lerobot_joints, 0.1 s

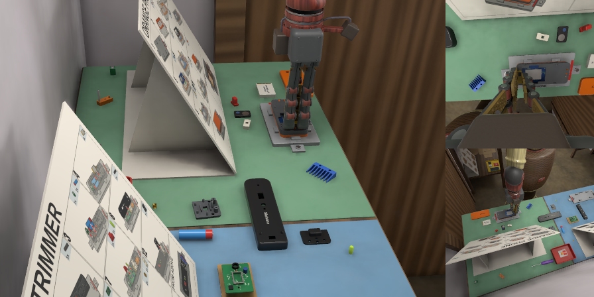R joints 45 14 42 99 0 25 -31, 370 -339 852, 0 0 -100, -24 -97 0, 9. Torso joints 250. Base. Camera 839 571 1418, -29 -80 -53, -94 33 2
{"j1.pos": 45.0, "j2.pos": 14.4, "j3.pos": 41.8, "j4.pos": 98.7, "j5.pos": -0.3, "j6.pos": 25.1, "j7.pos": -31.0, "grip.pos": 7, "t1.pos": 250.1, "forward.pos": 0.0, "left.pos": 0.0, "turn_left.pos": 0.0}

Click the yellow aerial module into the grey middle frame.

{"j1.pos": 45.0, "j2.pos": 14.6, "j3.pos": 41.9, "j4.pos": 98.6, "j5.pos": -0.3, "j6.pos": 25.0, "j7.pos": -31.0, "grip.pos": 0, "t1.pos": 250.1, "forward.pos": 0.0, "left.pos": 0.0, "turn_left.pos": 0.0}
